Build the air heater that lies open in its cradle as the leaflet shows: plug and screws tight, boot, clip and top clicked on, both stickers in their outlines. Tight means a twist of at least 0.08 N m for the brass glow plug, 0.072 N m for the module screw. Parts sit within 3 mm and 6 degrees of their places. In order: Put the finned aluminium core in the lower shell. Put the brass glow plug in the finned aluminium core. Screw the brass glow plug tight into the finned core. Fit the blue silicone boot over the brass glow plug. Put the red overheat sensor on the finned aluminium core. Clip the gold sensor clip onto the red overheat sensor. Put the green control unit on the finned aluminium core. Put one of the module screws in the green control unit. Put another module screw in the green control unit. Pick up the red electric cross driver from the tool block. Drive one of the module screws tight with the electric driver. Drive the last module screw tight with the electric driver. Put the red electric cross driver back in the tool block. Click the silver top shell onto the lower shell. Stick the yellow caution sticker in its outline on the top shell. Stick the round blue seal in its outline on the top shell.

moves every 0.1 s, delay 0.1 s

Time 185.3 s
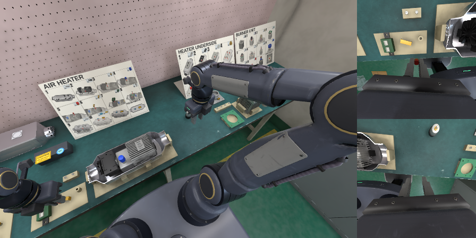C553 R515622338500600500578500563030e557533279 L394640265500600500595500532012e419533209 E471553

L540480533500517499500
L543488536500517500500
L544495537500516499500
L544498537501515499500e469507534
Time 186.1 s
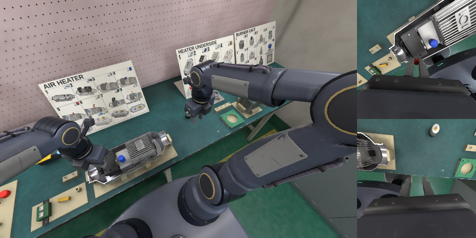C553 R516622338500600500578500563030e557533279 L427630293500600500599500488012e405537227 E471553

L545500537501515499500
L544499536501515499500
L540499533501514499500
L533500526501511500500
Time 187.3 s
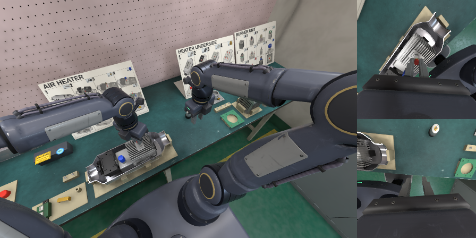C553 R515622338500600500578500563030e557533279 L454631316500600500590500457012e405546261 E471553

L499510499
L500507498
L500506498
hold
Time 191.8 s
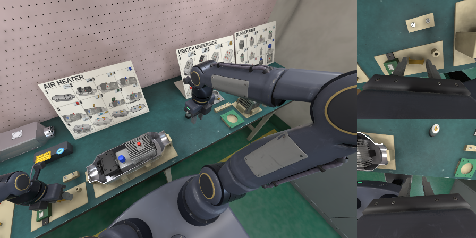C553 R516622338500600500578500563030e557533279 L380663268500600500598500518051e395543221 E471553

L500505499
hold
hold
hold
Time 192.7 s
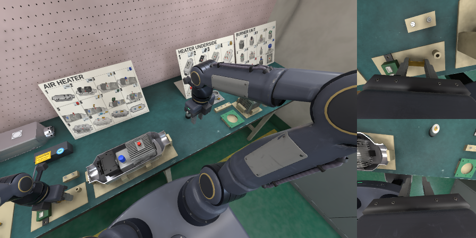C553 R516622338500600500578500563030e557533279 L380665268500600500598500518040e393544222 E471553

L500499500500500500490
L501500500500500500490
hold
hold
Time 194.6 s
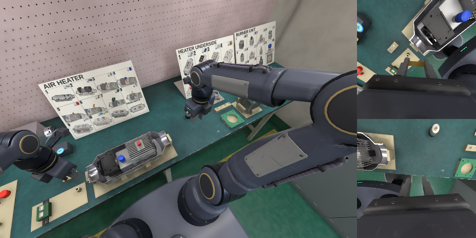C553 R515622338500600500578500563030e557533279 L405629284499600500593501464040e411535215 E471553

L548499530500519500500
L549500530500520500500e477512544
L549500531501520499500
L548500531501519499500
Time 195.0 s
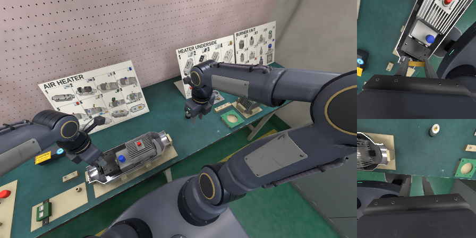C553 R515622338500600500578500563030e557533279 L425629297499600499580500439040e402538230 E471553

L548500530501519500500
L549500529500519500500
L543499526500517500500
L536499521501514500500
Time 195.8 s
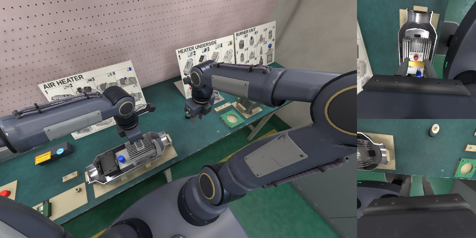C553 R515622338500600500578500563030e557533279 L454629316500600500549500413040e403547261 E471553

hold
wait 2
L499499498
hold
hold
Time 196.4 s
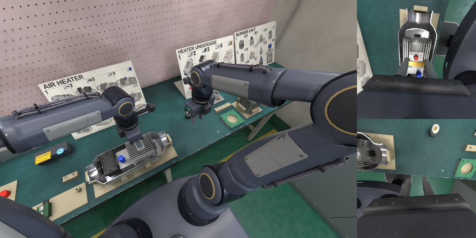C553 R515622338500600500578500563030e557533279 L454629316500600500549500413040e403547261 E471553

hold
L500507500
L500514500500500499500
L499515499e496507508
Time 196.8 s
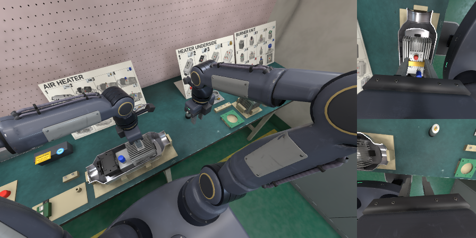C553 R515622338500600500578500563030e557533279 L454630316500600500549500413040e403547262 E471553

L499511499e496506506
L500508499
L500507499
L500506499
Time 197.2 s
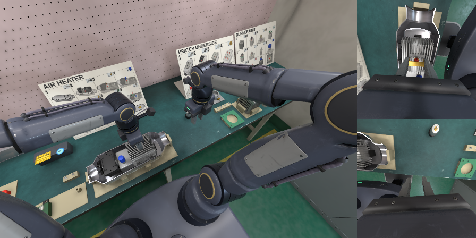C553 R515622338500600500578500563030e557533279 L454635316501600500549500413040e402550264 E471553

L500506499
hold
hold
L500502498
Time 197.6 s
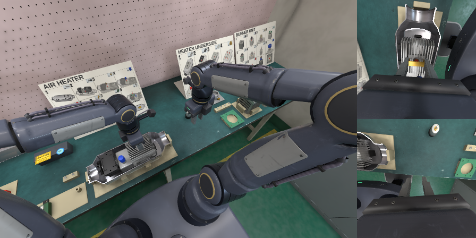C553 R515622338500600500578500563030e557533279 L454637316500600500549500413040e402550265 E471553

L500500499
L500499499
L500498499
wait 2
L500499499500500500515
L500499499500500500509
hold
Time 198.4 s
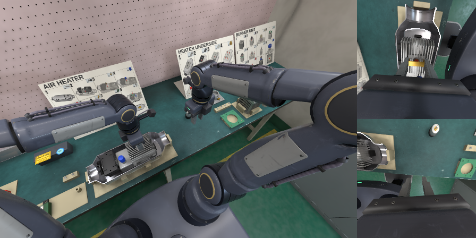C553 R515622338500600500578500563030e557533279 L454637316500600500549500413040e402550265 E471553

L500498499500500500522
L498489497
L493481494
L479483485
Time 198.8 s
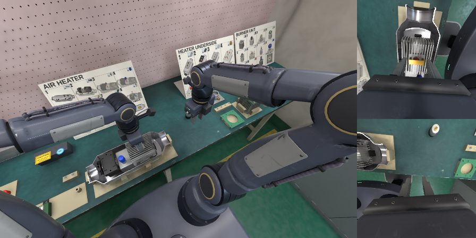C553 R515622338500600500578500563030e557533279 L453634316500600500549500413060e402549264 E471553

L465492475
L457498469
L455499469
L456499469
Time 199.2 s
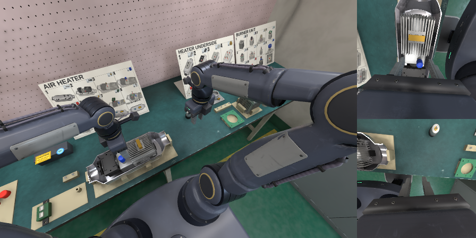C553 R516622338500600500578500563030e557533279 L440631306500600500549500413062e398545249 E471553

L455500469e500491450
L455500468
L455500468
L457499469
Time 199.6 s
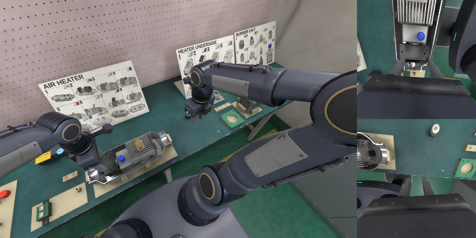C553 R516622338500600500578500563030e557533279 L421631294500600500549500413062e398540228 E471553

L456499469
L456499470
L455500469
L456500469
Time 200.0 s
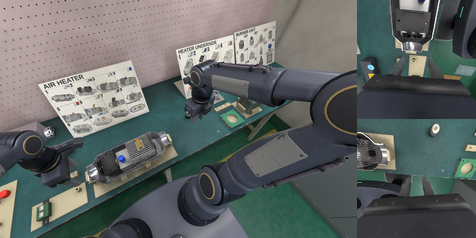C553 R515622338500600500578500563030e557533279 L403631282501600500549500413062e409535214 E471553

L455500469
L456502470
L456505470
L458513470
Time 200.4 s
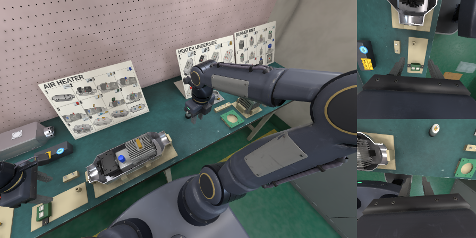C553 R515622338500600500578500563030e557533279 L385631269501600500549500413062e417533210 E471553

L461522472
L467533477
L474539482
L483539488
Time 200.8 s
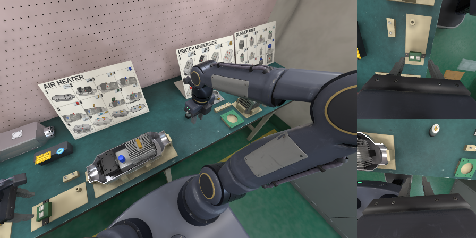C553 R515622338500600500578500563030e557533279 L370642259501600500549499413062e412535211 E471553

L492531493500499501500
L497518497
L500506499
hold
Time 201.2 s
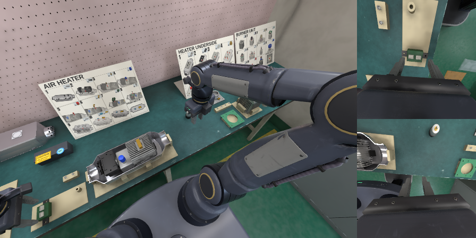C553 R516622338500600500578500563030e558533279 L366653257501600500550500413062e402539213 E471553

hold
hold
hold
L501499500
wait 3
L499507501500501500500e490506498
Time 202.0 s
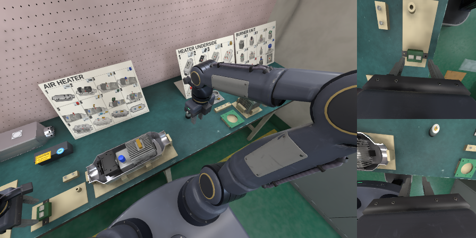C553 R516622338500600500578500563030e557533279 L366653257500600500550500413062e402539213 E471553

L498515503500502500500e483510500
L498519502
L500517501
L501515500
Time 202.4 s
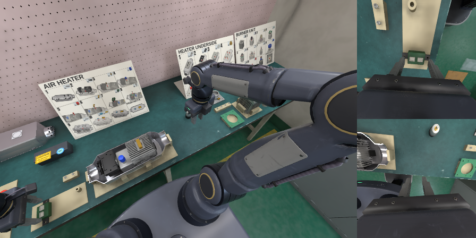C553 R516622338500600500578500563030e558533279 L366658258500600500548500412062e397542213 E471553

L501513500
L500508499
L500504499
hold
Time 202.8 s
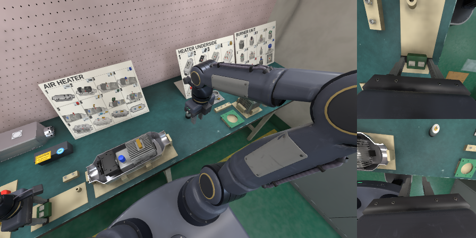C553 R516622338500600500578500563030e558533279 L366663258500600500548500412062e392545214 E471553

L501500500
L501499500501501500460
L501499500501501500460
L501499499500500500460
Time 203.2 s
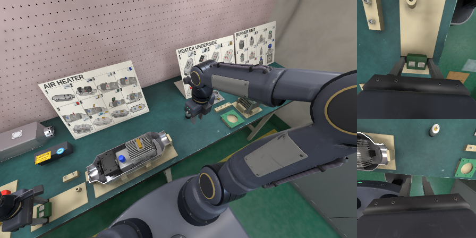C553 R516622338500600500578500563030e558533279 L366664258500600500548500412062e392545214 E471553

hold
L500500499500500500460
L500500500500500500490
L500500500500500500490
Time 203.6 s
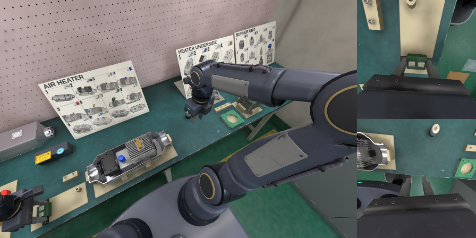C553 R516622338500600500578500563030e557533279 L366663258500600500548500412051e392545214 E471553

L501500500500500501490
hold
L501500499500500500500
hold
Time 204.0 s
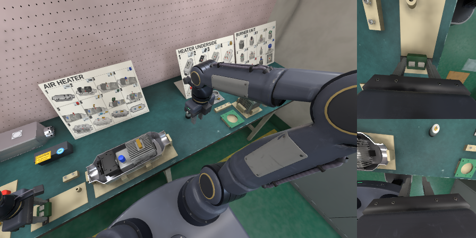C553 R516622338500600500578500563030e557533279 L366663258500600500548500412051e392545214 E471553

hold
hold
L501487500
L503474501
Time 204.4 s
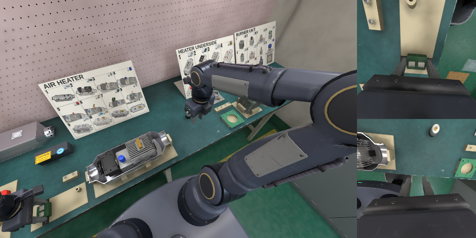C553 R516622338500600500578500563030e557533279 L366663258500600500548500412051e392545214 E471553

L509461505
L516456510
L521455515
L525456517
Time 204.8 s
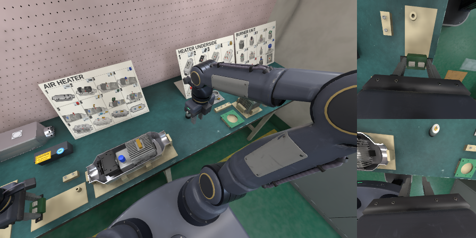C553 R516622338500600500578500563030e558533279 L370648261500600500548500412051e403539213 E471553

L531464520
L536471524
L540482528
L542489529
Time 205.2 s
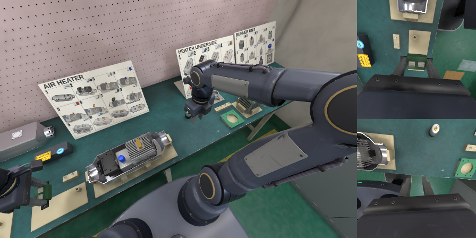C553 R515622338500600500578500563030e557533279 L383634270500600500548500412051e414534211 E471553

L543496529
L544498530
L544500531
L543500530501499499500
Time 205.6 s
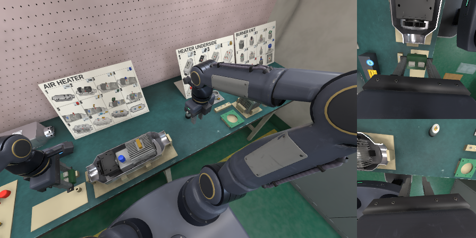C553 R515622338500600500578500563030e557533279 L400632282500600500548500412051e410535214 E471553

L544499530e472511527
L542499529e474512533
L539500526500500500500e480512535
L531500521
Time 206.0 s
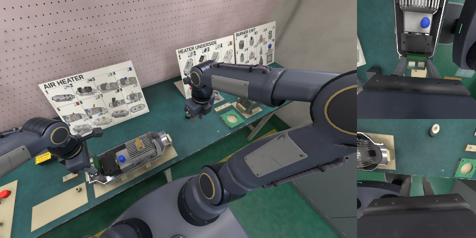C553 R515622338500600500578500563030e557533279 L417632295500600500548500413051e399540224 E471553

L519499512
L508499504
hold
hold
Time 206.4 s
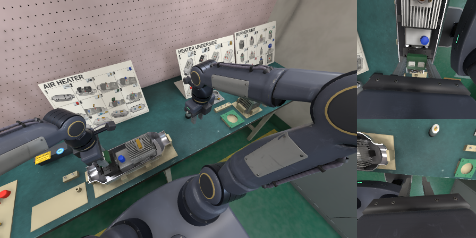C553 R515622338500600500578500563030e557533279 L424632299500600500549500413051e396542233 E471553

hold
hold
L500508499
L500515499500499500500
L500516499
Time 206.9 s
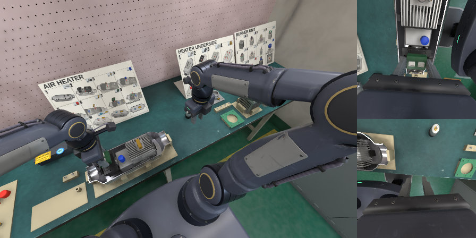C553 R515622338500600500578500563030e557533279 L424634299500600500549500413051e396542233 E471553

L500512499
L500509499
L500506499
hold
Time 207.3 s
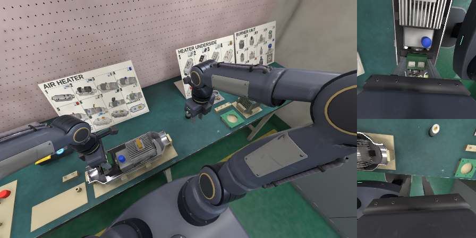C553 R515622338500600500578500563030e557533279 L424639299500600500549500413051e394544236 E471553

L500501499
hold
hold
L500500499500500500515
L500500499500500500509
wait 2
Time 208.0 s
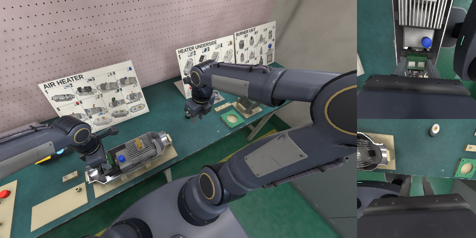C553 R515622338500600500578500563030e557533279 L424640299500600500549500413051e394544237 E471553

hold
hold
hold
hold
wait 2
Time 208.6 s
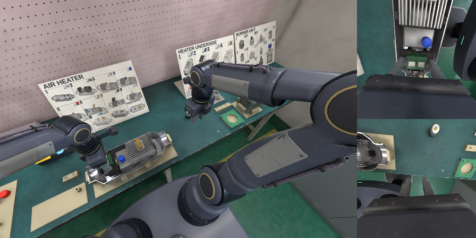C553 R515622338500600500578500563030e557533279 L424640299500600500549500413061e394544237 E471553

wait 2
L501493499
L500481499
L492476497500494500460
L478481495500483500460
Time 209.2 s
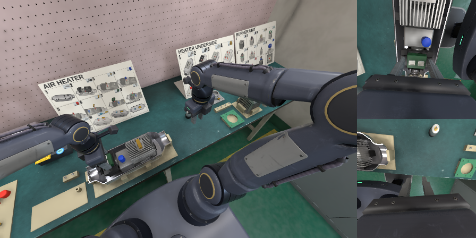C553 R516622338500600500578500563030e557533279 L424637299500600500549500413060e395543235 E471553

L467490493500474500460
L461496493500469500500
L459499492500467500500
L459501492500467500473
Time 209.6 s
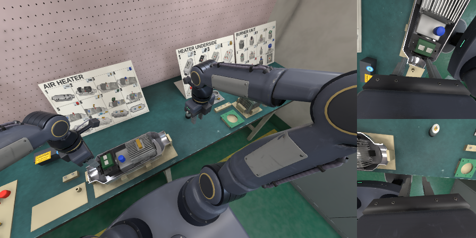C553 R515622338500600500578500563030e557533279 L412631297500600500574500433046e399540227 E471553

L459503492500466501500
L461506492500467501500
L464511493500467500500
L467517493500467500500
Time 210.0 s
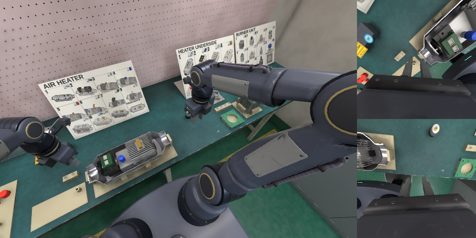C553 R515622338500600500578500563030e557533279 L395633294500600500597500474019e399540224 E471553

L471524494500467500500e486508506
L476529495500467501500
L481532496500469501500
L488532497500472500500
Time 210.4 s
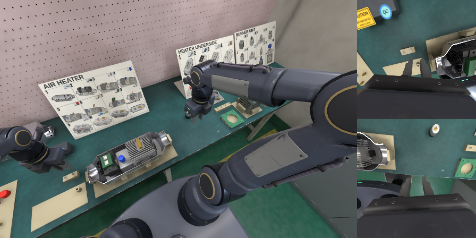C553 R515622338500600500578500563030e557533279 L383643292500600500598500521019e395543226 E471553

L494524498501479500500
L498512498
hold
hold
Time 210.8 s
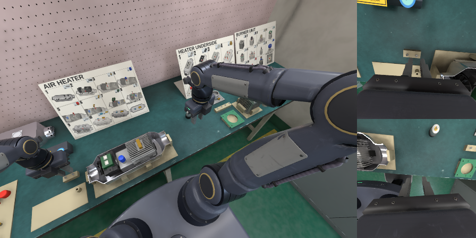C553 R516622338500600500578500563030e558533279 L380653291500600500587499549019e391546230 E471553

L500499500500500500500
hold
hold
L499505502
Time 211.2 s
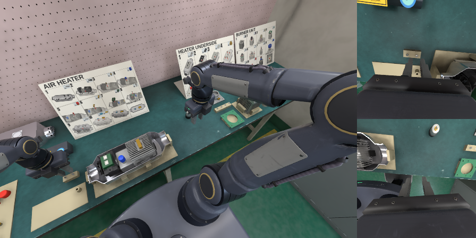C553 R516622338500600500578500563030e557533279 L379652291500600500587500549019e391546230 E471553

L498511504
L498514504499500501500
L499514502
L501513501500500500500
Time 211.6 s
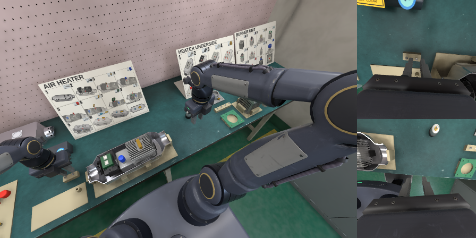C553 R516622338500600500578500563030e558533279 L379656293500600500587500549019e389548233 E471553

L501512499
L500507499
L500504499
hold
